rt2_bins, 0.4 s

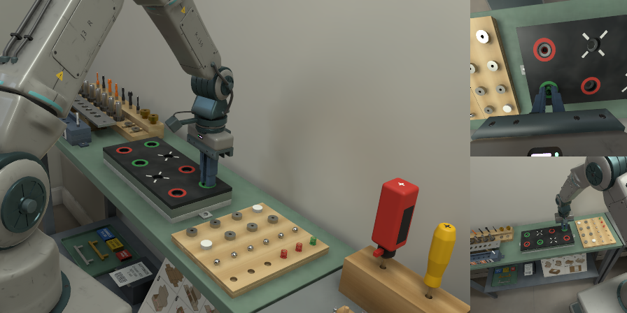R 570 102 57, 0 0 -100, 24 97 0, 11. Base. Camera -146 -526 552, 72 56 -42, 63 -77 6

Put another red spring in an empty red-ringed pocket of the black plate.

0 128 128 128 128 128 128 195 128 128 128
